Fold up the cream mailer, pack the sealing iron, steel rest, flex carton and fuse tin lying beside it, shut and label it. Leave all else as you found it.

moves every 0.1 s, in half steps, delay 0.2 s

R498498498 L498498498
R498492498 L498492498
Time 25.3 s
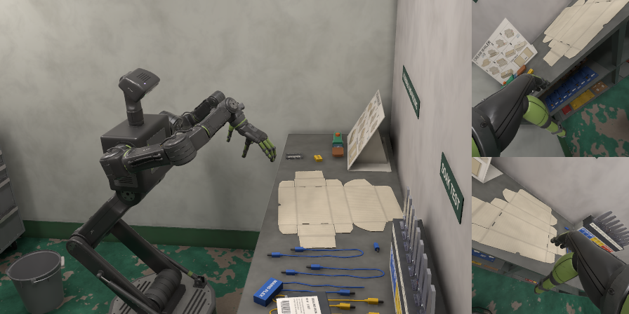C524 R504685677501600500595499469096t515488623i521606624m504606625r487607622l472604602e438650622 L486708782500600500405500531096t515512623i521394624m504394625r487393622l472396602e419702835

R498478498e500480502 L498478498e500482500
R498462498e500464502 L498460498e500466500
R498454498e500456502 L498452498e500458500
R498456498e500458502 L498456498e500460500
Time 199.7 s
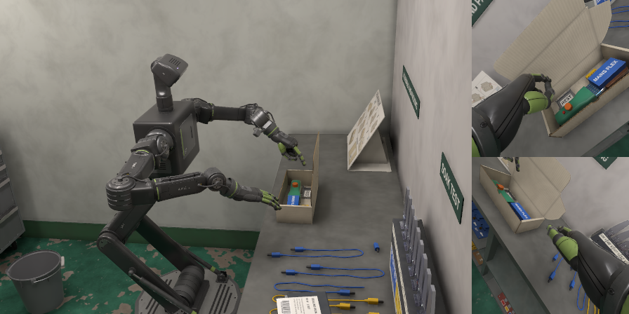C524 R496713616517598505594482529015t557597582i527635606m504620623r483627612l460615593e395666582 L538708709513599495409514539000t533422595i529390622m505460564r490463559l478463555e503684796

Rt494497500l507495471
Rt499498500m500500494l500500493
R501498506500498500500t500498500r500500497l500501497 L498494502500500498500
R507504523500492498500t500498500l500500498 L500478498495500487500
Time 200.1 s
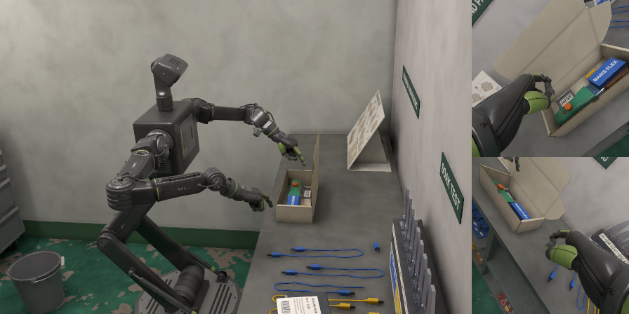C524 R496713616517598505594483529000t533580595i529610621m505540567r490538561l478537558e394666582 L538708709513599495409514539000t533422595i529390622m505460564r490463559l478463555e503684796

R516512538501484494500 L501462494489500473500
R522526540503482492500l500500499 L503452494484500467500e497492508
R526538533503486490500 L507446491484500467500
R525544525505488489500 L511436489486500467500
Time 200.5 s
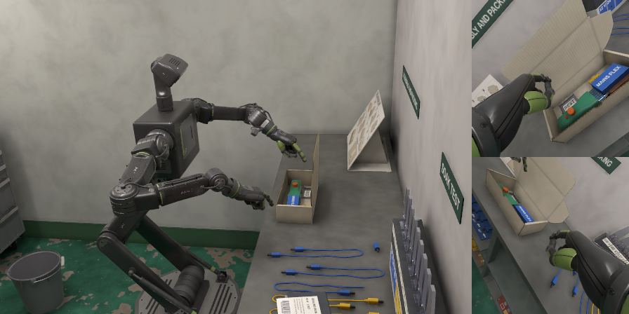C524 R498714620518598507592481534000t533578594i529610621m505540564r490538558l478537555e397675583 L538704708523597491411525538000t533422595i529390622m505460564r490463559l478463555e503683797

R524546522505490489500 L517430488486500467500
R524548520505492489500 L523426485484500467500
R524548520505492489500 L533430484485500469500
R520548522503494492500 L558456482490500479500e507494487
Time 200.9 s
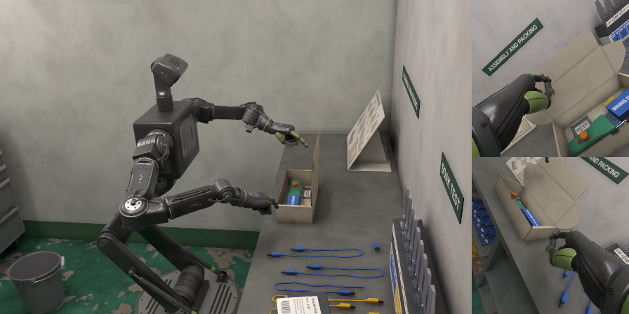C524 R505724626524596512586473542000t533578594i529610621m505540564r490538558l478537555e402688585 L542690705546587481420550534000t533422595i529390622m505460564r490463559l478463555e503682797

R517546524501496494500 L576488480495500488500e506498485
R510528517 L553516488
L516534498
L492538505
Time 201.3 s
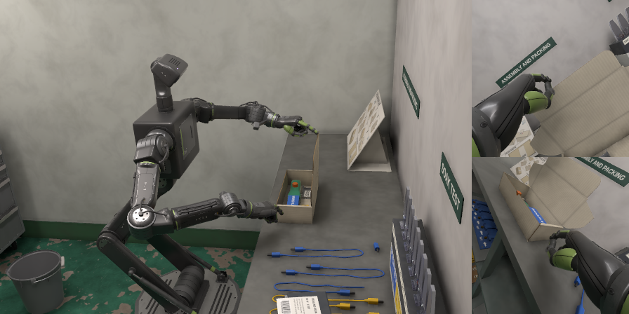C524 R510735630530594517582466546000t533578594i529610621m505540564r490538558l478537555e405699589 L555680700560576475430565529000t533422595i529390622m505460564r490463559l478463555e504681794

L485534508
L475524509
L463516510i500499499
L459518510i500502501
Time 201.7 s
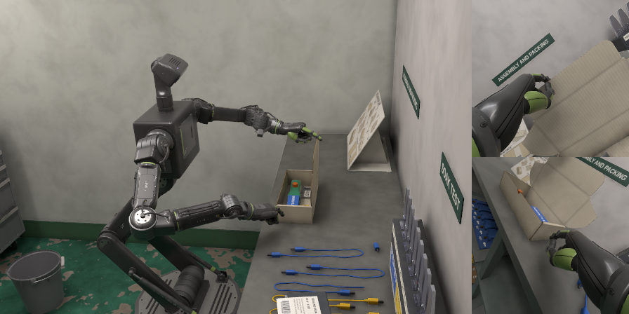C524 R510736631530594516582466546000t533578594i529610621m505540564r490538558l478537555e405699590 L556687700560576474430565529000t533422595i529388621m505460564r490463559l478463555e503686795

L461522510i500505502e493508511
L463530510
L467538510
L473548509i499513506
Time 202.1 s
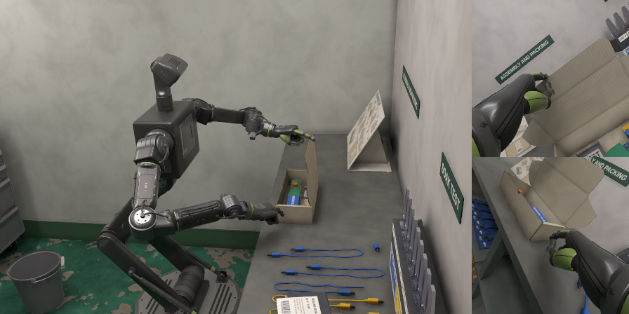C524 R510736631530594516582466546000t533578594i529610621m505540564r490538558l478537555e405700590 L548690702561575473431567528000t533422595i529380617m505460564r490463559l478463555e501688798

L481556506i499519508
L490564505i498524510
L502574502i499526512
L516582498i498531514e492518501
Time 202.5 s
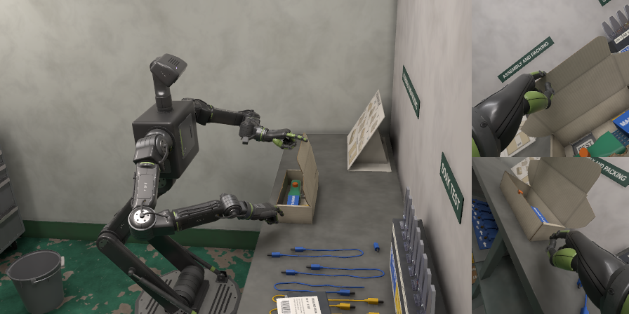C524 R510736631530594516582466546000t533578594i529610621m505540564r490538558l478537555e405700590 L541694704563572472433569527000t533422595i530372612m505460564r490463559l478463555e498692800

L528584497i498534515e496512496
L536558494i497527509
L526544499i497522507
L480524518507502511500i497518505
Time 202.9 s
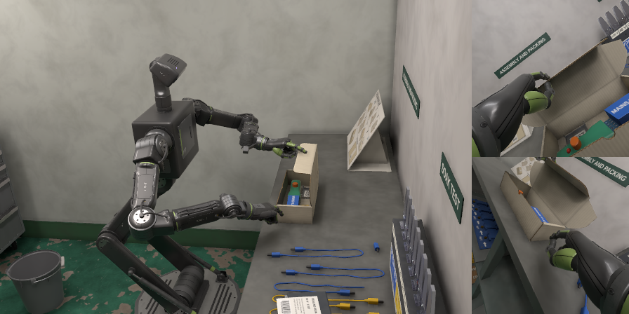C524 R510736631530594516582466546000t533578594i529610621m505540564r490538558l478537555e405700590 L542705703562573472433568528000t533422595i530386619m505460564r490463559l478463555e496697800

L436508539512506517500
L436494559516510520500i498511502e486458560
L458488575520516520500i500496499
L486488580524520518500i501487497
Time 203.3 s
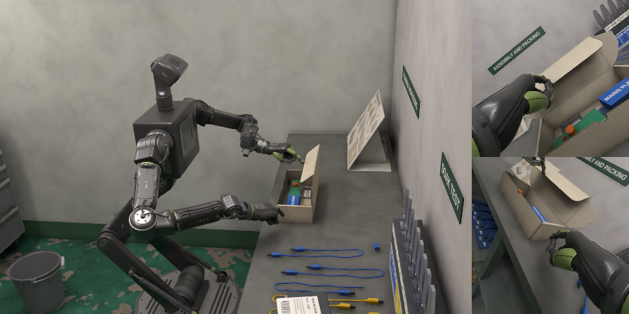C524 R510736631530594517582466546000t533578594i529610621m505540564r490538558l478537555e405699590 L541710705559576473430564531000t533422595i528403625m505460564r490463559l478463555e494697804

L507486582526522517500i501485497
L517486581526522517500i501489497
L519486578526522517500i501493497
L517488579526524515500
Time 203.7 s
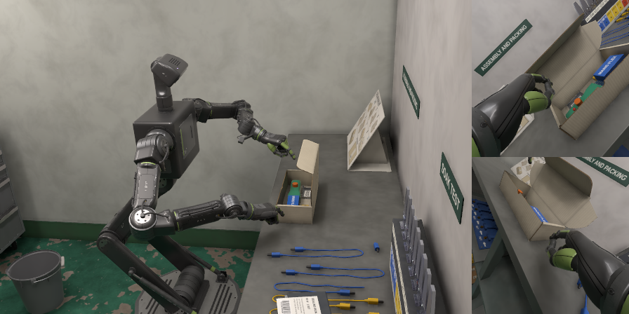C524 R510736631530594516582466546000t533578594i529610621m505540564r490538558l478537555e405700590 L534709723543589482428546552000t533422595i528397624m505460564r490463559l478463555e487682821

L519488580521526512500
L524494578514528502500i500499500
L528500573507532491500
L529504567500532484500
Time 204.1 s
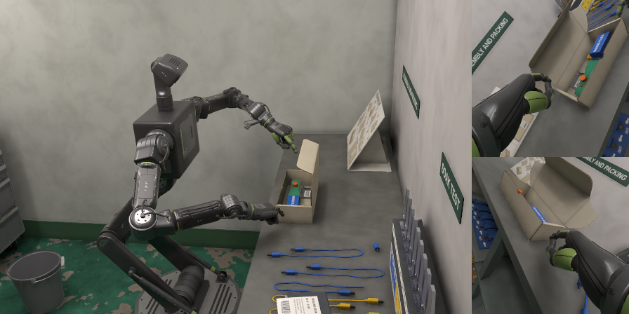C524 R510736631530594516582466546000t533578594i529610621m505540564r490538558l478537555e405700590 L538706741531595493435527571000t533422595i529391621m505460564r490463559l478463555e477670832

R498498500 L529506559496530482500
L535508548494528483500
L542508540492526483500
L558506534492524483500
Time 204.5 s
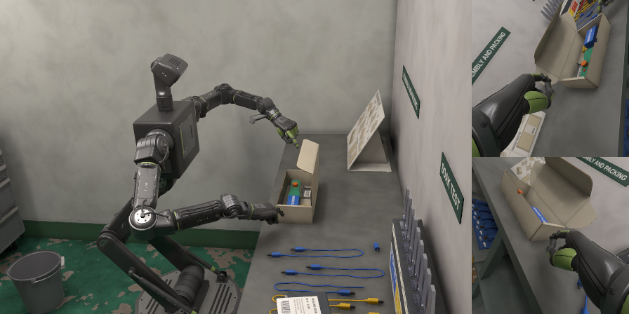C524 R510736631530594516582466546000t533578594i529610621m505540564r490538558l478537555e405700590 L545707756537592486456531584000t533422595i529390621m505460564r490463559l478463555e467668839

L581508523488524483500
L576506514488520485500
L539502504493512491500
R498498500500498500500 L508498499
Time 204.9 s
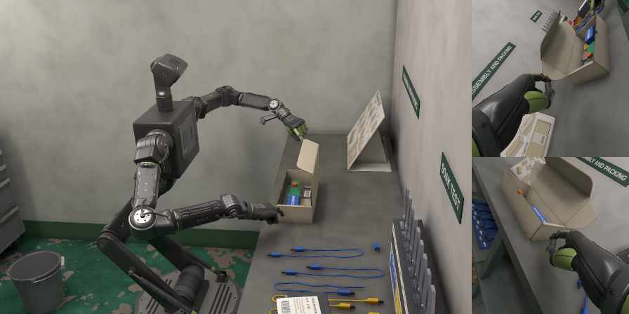C524 R510736631530594516582466546000t533578594i529610621m505540564r490538558l478537555e405700590 L559709763544585472477541588000t533422595i529390621m505460564r490463559l478463555e470672836

L496496500
hold
R498498502 L507502491500496502500
R501498512 L527514473502488504500
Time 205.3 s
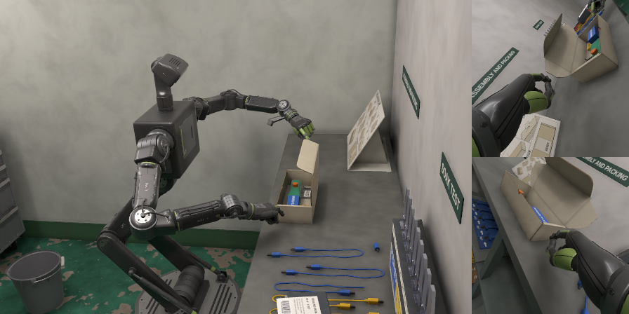C524 R510736631530594517582466546000t533578594i529610621m505540564r490538558l478537555e405699590 L564709764546582467483545588000t533422595i529390621m505460564r490463559l478463555e474675834

R504498518500502500500 L542520457503484506500
R502498520 L545522453503482506500
R500498516 L529516455502486504500
R499498508 L497506458500492500500
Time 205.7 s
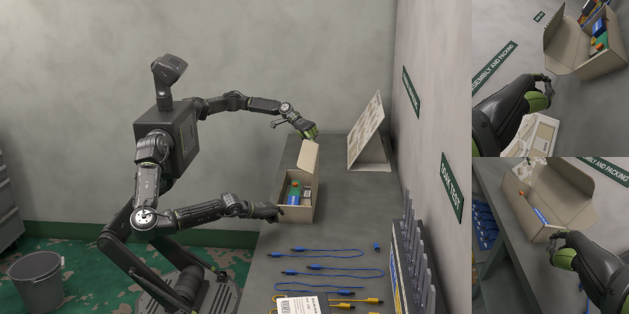C524 R510736633530594516582466546000t533578594i529610621m505540564r490538558l478537555e406701590 L568711760546584470477543587000t533422595i529390621m505460564r490463559l478463555e479676830

L472498469
L456494485500498500500
L451494491500498500500
L452496485500498500500
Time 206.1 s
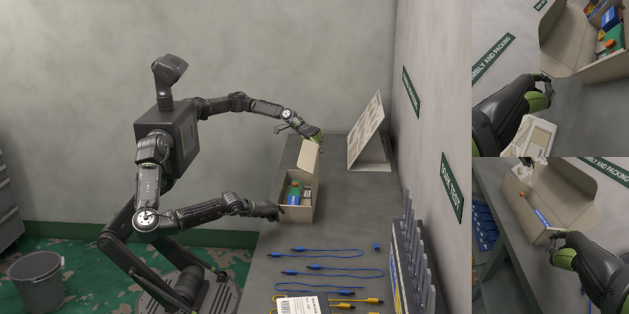C524 R511736635530594516582466546000t533578594i529610621m505540564r490538558l478537555e407702591 L571715750546585475469542585000t533422595i529390621m505460564r490463559l478463555e483675827

L455496477i501498499e487476513
L456496468500498500500i502497499
L466494465500504500500
L482492462500516500500i502497499
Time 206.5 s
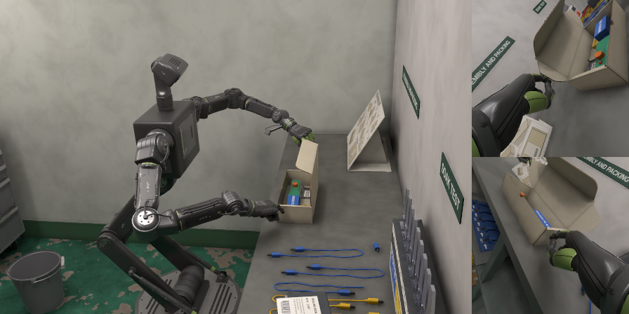C524 R511736636530594516582466546000t533578594i529610621m505540564r490538558l478537555e407702591 L563714748547585476467542584000t533422595i527392622m505460564r490463559l478463555e479671831

L498492460500524502500
L510494459500530502500i502497498
L520496458498534500500
L526498459498532498500i501495498e541532453
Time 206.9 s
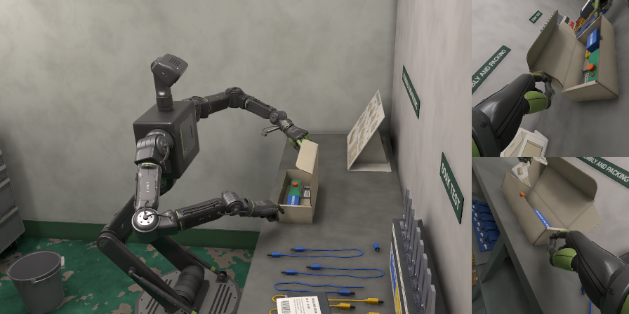C524 R511736635530594516582466546000t533578594i529610621m505540564r490538558l478537555e407702591 L558713739544585472475542587000t533422595i529392622m505460564r490463559l478463555e482671829

R497492488500498498500 L504500477498518498500i501496499e520512478
R496474462497494492500 L459504510499496494500i500496499
R496462446493492487500 L426510538499478494500i500496499
R503458451488488481500 L421510547498474502500
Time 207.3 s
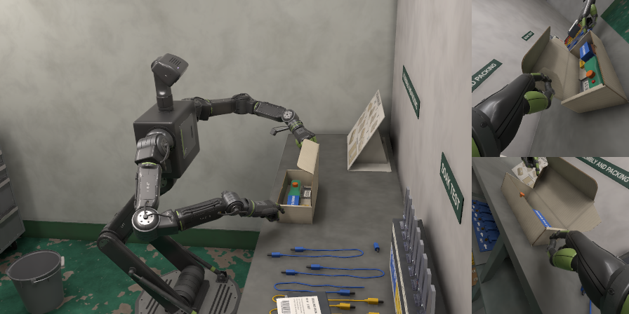C524 R511735635530594516582466546000t533578594i529610621m505540564r490538558l478537555e407701591 L561713731537585462494543590000t533422595i530390621m505460564r490463559l478463555e488677821

R510464459488484479500 L436512541497476510500i500499499
R516466460488484479500 L459514535498478520500i499502501
R516468460488484479500 L473516529497480526500i499503501
R514466460488484479500 L477516529497480528500
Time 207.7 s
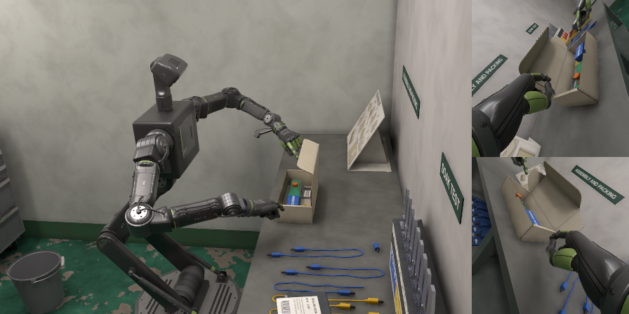C524 R512727624540591513572460556000t533578594i529610621m505540564r490538558l478537555e404695588 L546716740542585468478544587000t533422595i530387620m505460564r490463559l478463555e475670833

R518464462488486481500 L477518531497482528500
R532458460490488483500 L477524531497482530500
R546454461493492489500 L480542522499484524500
R556456464 L487570507499492512500
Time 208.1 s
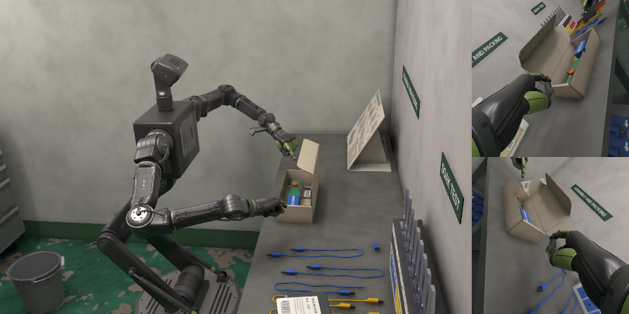C524 R516720615552585510559456568000t533578594i529610621m505540564r490538558l478537555e406697589 L540720747529591471457539581000t533422595i529390621m505460564r490463559l478463555e470668837

R549466473 L494570501e517510490
R525482487498500500500 L498536500500500502500
L498504500
hold
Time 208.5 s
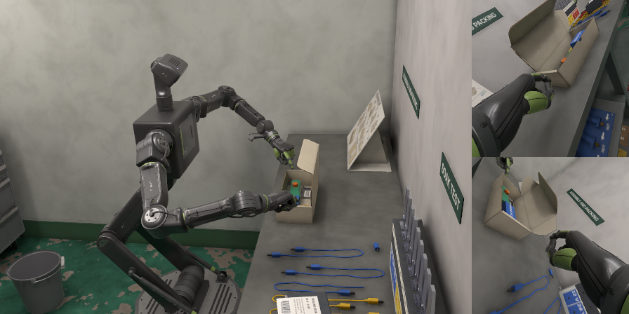C524 R527711607555583510554455571000t533578594i529610621m505540564r490538558l478537555e418699590 L537734749520594472446534577000t533422595i529390621m505460564r490463559l478463555e471670836

hold
L500498500
hold
L502500498
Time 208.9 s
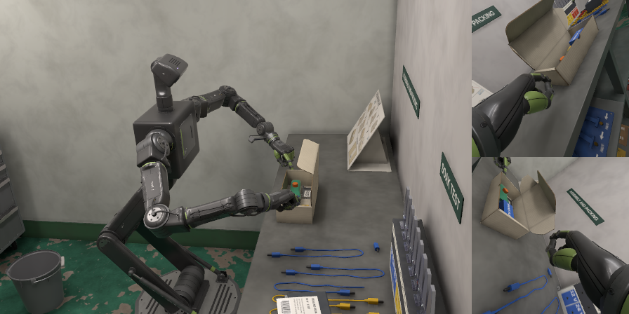C524 R528710606556583509554456572000t533578594i529610621m505540564r490538558l478537555e419698590 L536734749519594472446534577000t533422595i529390621m505460564r490463559l478463555e471670836

hold
hold
hold
R531512511500504502500 L497498492
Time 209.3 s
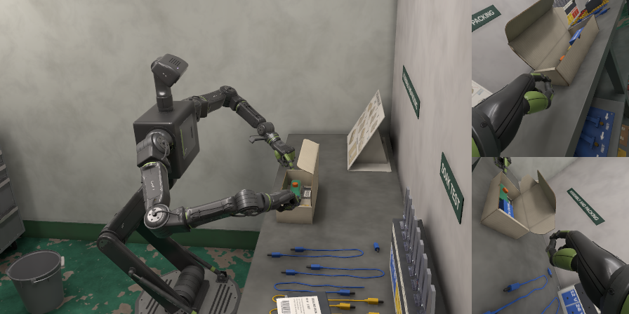C524 R528710606556583509554456571000t533578594i529610621m505540564r490538558l478537555e419699590 L537735749519594472446534577000t533422595i529390621m505460564r490463559l478463555e472670836

R565524521501510506500 L496498484
R577528526501512508500 L496500480
R569526525501512508500 L496500482
R536514532 L495498488
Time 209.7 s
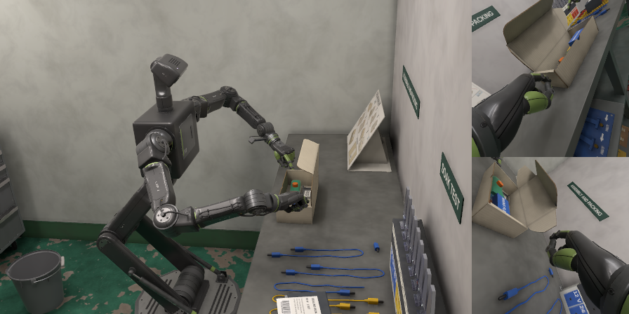C524 R537714609553584507559457568000t533578594i529610621m505540564r490538558l478537555e426700593 L537735747519594472446534577000t533422595i529390621m505460564r490463559l478463555e473670835

R500500538500504500500e500500500
R475494531500506500500e472496487
R464496522500510500500
R460498522500508500500 Li501500500
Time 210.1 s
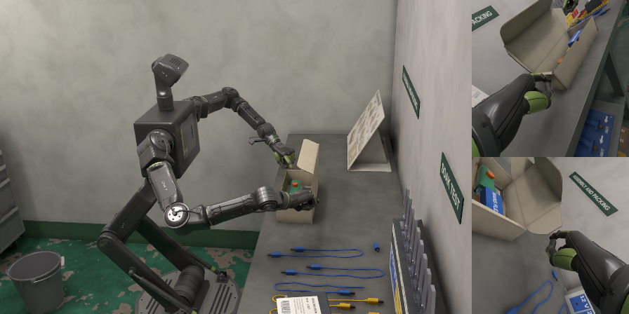C524 R543717616551586505564458565000t533578594i529610621m505540564r490538558l478537555e433701596 L536735745519594472446534577000t533422595i528390621m505460564r490463559l478463555e474671834

R463496528500504500500
R468496536500502500500i502502499
R472496541500502500500i503504499
R477496545i503504498 Li502498499
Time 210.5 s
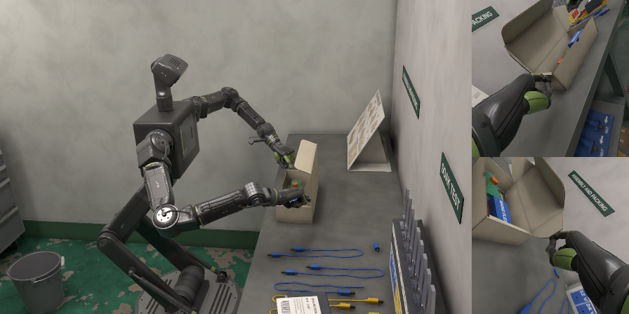C524 R536717620552586502567458561000t533578594i527607622m505540564r490538558l478537555e425700592 L536735745519594472446534577000t533422595i528391622m505460564r490463559l478463555e474671834

R485496544i503503499
R500494538500488500500
R516490533500474500500
R525490529502468500500i501503498
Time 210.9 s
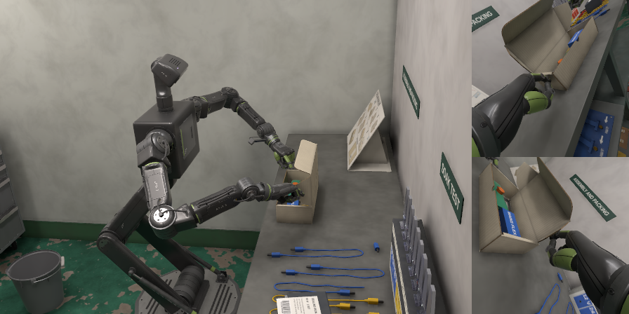C524 R532716630552586502567458561000t533578594i529609622m505540564r490538558l478537555e422701592 L536735745519594472446534577000t533422595i529390621m505460564r490463559l478463555e474671834

R531494531502466498500
R537496526502468498500i501506497
R530496521502474498500i501506498 L500496502500500498500
R493494509500492496500 L510478517501504494500
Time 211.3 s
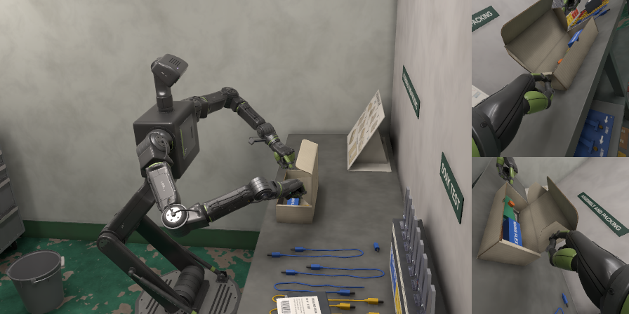C524 R538716636550585515551458575000t533578594i529606622m505540564r490538558l478537555e432702596 L536735745519594472446534577000t533422595i529391621m505460564r490463559l478463555e474671834

R453494495497512494500i500505499 L518456534501508488500
R432490483499520494500i500504499 L522440536502510484500
R425484472499520494500i500503499 L527430527504514477500i499501500
R435478457500516496500i500502499e415458461 L534424520503518472500
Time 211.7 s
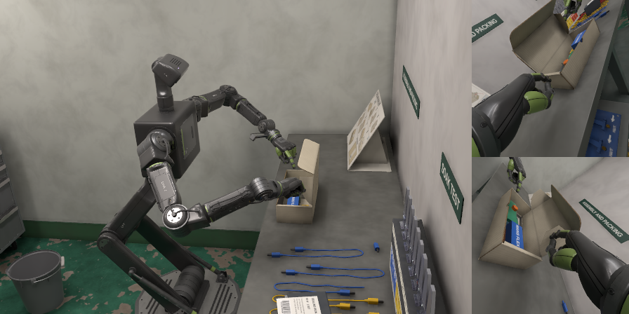C524 R534715637552584515548457576000t533578594i530612621m505540564r490538558l478537555e432703596 L540729750524593472451537579000t533422595i530389621m505460564r490463559l478463555e471669836

R457468440500508498500i499498501 L538422516503520470500
R483454435498502502500i499496501 L539422512505520473500
R509442453497500508500 L543418503508518479500
R532432476494498515500 L545414489509514489500
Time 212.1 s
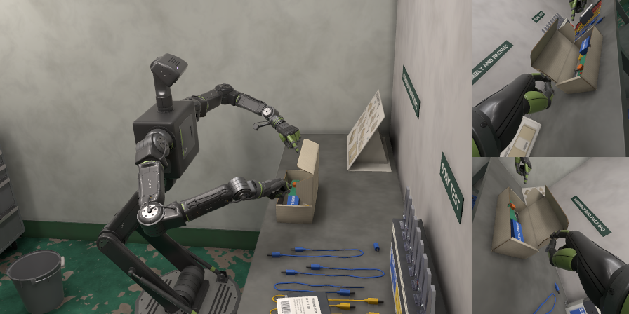C524 R522709627555583509554456572000t533578594i529613620m505540564r490538558l478537555e414695588 L548712754539587470471543585000t533422595i529391621m505460564r490463559l478463555e468667838

R547428503492498519500 L547416471514508502500
R554428518490498521500 L550420456519504512500
R557428522490498521500 L549420450520502516500
R546436519492498517500 L538430458516500514500
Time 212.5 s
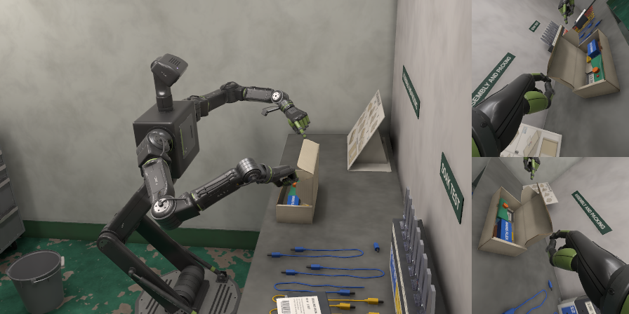C524 R528696622547588507558464573000t533578594i529610621m505540564r490538558l478537555e426690588 L557696751541587472481538591000t533422595i529390621m505460564r490463559l478463555e476665833

R519464512495500509500 L516460478509500507500
hold
R494494501 L494498501
hold
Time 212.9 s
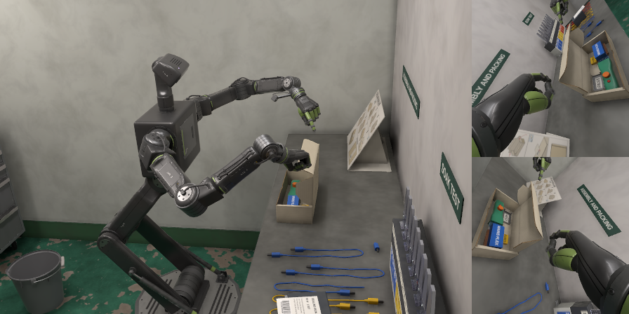C524 R538685626535594502561475575000t533578594i529610621m505540564r490538558l478537555e445682594 L565683743531593482479525594000t533422595i529390621m505460564r490463559l478463555e490658821

hold
hold
R502502500 L500500500
L498500500
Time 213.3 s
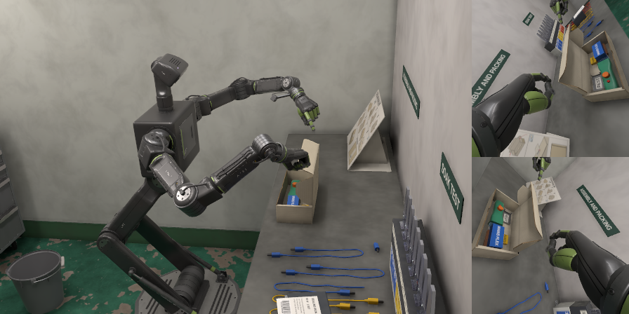C524 R537685626536593502561475575000t533578594i529610621m505540564r490538558l478537555e445682594 L564683743532593482479525594000t533422595i529390621m505460564r490463559l478463555e490658821

hold
hold
R498498498
Lt500504505i499500501m500500502
Lt498523521i498501502m500503517r500499501
